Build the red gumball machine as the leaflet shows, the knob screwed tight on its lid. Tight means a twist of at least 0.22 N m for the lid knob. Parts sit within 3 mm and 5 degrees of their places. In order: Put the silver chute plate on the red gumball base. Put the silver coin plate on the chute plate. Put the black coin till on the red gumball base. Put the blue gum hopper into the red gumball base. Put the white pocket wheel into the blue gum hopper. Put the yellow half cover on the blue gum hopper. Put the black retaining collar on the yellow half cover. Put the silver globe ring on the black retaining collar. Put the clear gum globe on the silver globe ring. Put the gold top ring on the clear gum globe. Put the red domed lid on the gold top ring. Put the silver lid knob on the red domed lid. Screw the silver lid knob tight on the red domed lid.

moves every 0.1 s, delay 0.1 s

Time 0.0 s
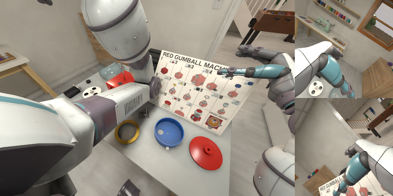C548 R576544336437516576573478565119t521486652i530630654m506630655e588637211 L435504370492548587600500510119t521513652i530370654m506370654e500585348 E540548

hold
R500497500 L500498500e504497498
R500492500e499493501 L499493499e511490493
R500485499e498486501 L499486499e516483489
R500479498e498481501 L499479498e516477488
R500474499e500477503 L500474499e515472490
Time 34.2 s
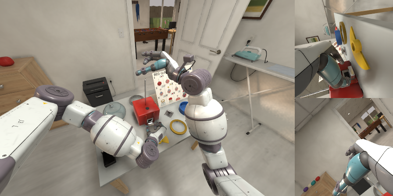C542 R494547369403516519515478596089t521486652i523629653m507562616e581639279 L510647348468544584407502464034t521479653i522405655m509446593e405570325 E500541

hold
Rm500498493
hold
Rm500500499
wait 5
R506504502502501496500t500501500i500495501 L498488493
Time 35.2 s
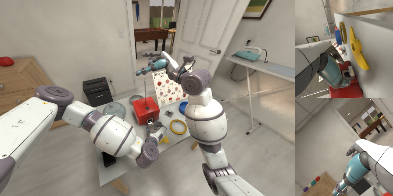C542 R494547369403516519515478596085t521486652i521629653m509554593e581639279 L510647348468544584407502464034t521479653i522405655m509446593e405570325 E500541

R513510504504502491500t500504501i500489502 L494475488e493487500
R519515505506502487500t500507502i500487502 L484465491e481475498
R521520505506502484500t500509501i500487501 L473461498e468469492
R520524505507502482500t500511500i500488500 L466460505e459464487
R518525505507502482500t500511500i500489500 L462461510e456460482
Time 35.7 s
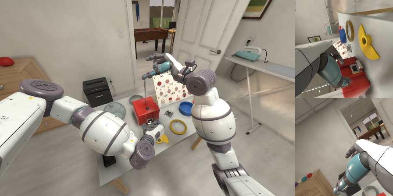C542 R502555372409534524512467594069t522495654i521614655m509554593e597635276 L501631345469544584407503464034t522479653i522405655m509446593e392556322 E500541

R517527505506501482500t500510500i500489500 L461464513e453463476
R516527504506501482500t500510500i500489500 L460465515e452465470
R516528504506500482500t500511500i500495500 L459468516e453466466
R515528504506500482500t500510500i500495500 L458469517e454469461
R514528504506499482500t500511500 L457471518e450481453
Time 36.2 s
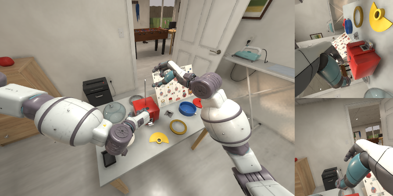C542 R512571375425559531500453588046t522511653i521599655m509554593e613628271 L480613353469544584407502464034t522479653i522405655m509446593e366537305 E500541

R514529504505499481500t500505500i501492500m500500499 L457473518e451492448
R513529504505499481500t500499500i500499500m500500501 L455476519e456492447
R513529503505498482500t500499500m500500501 L454478520e462489448
R513530503505498482500t500501500i499500500m500500501 L453482520e467490449
R513530504505498482500t500504500i500501500 L452485521e472495451
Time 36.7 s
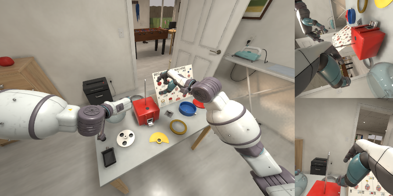C542 R521588377448577537480448583039t522516653i522596655m509554593e625621267 L456599363468544584407502464034t521479653i522405655m509446593e344532277 E500541

R513530504504497481500 L451489521e475504452
R512530504503497481500i500501500 L450495520e478513453
R512529504504496482500 L449498520e482510458
R511530503504496482500 L451500518e487504465
R512532503503496482500 L461498514
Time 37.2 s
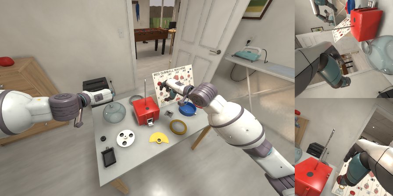C541 R529604379474587541458451577035t522519653i521596655m509554593e633615266 L429595374468544584407502464034t521479653i522405655m509446593e333535254 E500541

R512531504503495482500 L472496510
R512532505502495482500 L484497505
R511532504502495482500 L495499502
R511531504502494482500
R511532504502494482500
